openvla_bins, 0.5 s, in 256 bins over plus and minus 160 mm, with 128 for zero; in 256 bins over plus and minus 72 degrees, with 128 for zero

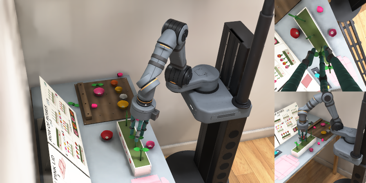R -2 188 1675, -15 74 65, 88 -20 43, 36. Base. Camera 1332, 5 -77 -63

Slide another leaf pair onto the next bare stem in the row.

120 81 106 127 134 133 37 128 128 128
